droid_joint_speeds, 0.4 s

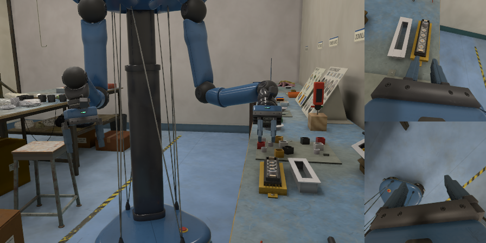R joints 10 0 115 8 -103 147, 463 -254 68, 21 9 -97, 42 -91 1, 94. L joints 29 5 96 44 -72 121, 580 319 83, 70 -37 -60, -46 -89 0, 31. Torso joints 651. Base. Camera 1495 -169 330, -96 22 -19, 23 97 -2

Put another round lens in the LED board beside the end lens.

[0.00, 0.00, 0.00, 0.00, 0.00, 0.00, 0.00, 0.46, -0.29, 0.28, 0.14, -0.33, -0.32, 0.67, 0.000, 0.000, 0.000, 0.000]
